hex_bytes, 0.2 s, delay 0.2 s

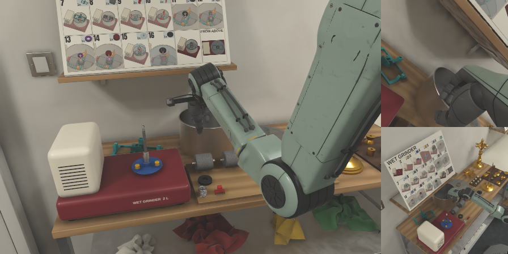R 15 401 860, 7 98 21, -12 -20 97, 28, tips 19 33 149, 27 79 150, 5 80 150, -16 80 146. Base. Camera 562, -1 43 90, 100 3 0

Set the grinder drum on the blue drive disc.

76C8AE8247D9827940CD17F67F181480080880980080480C800800800800800800
